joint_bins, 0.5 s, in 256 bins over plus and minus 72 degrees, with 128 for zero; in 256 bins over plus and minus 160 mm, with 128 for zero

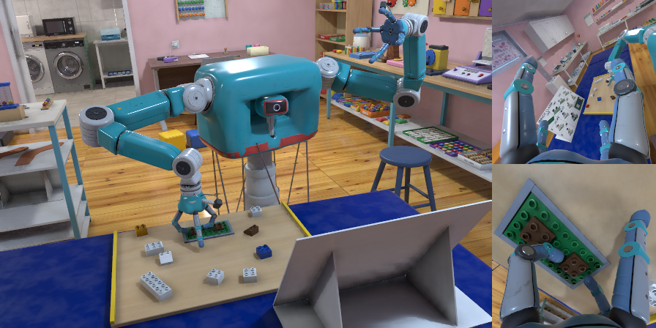R joints 15 88 -35 129 -106 72 -28, 298 -408 24, 0 1 -100, -26 -97 -1, 44, tips 0 -28 111, 93 0 112, 0 30 111, -97 0 108. L joints 53 54 10 117 -62 67 -87, 390 187 518, 19 -98 -7, -96 -20 21, 126, tips 0 73 123, 73 0 123, 0 -73 123, -73 0 123. Torso joints 355. Base. Camera 1319 -800 658, -81 45 -37, 51 86 -6

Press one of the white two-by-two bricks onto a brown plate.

129 131 130 130 132 129 128 85 128 128 128 126 128 130 128 128 128 128 128 128 128 128 128 128 128 128 128 255 128 128 128 128 128 128 128 128 128 128 128 128 128 128 128 128
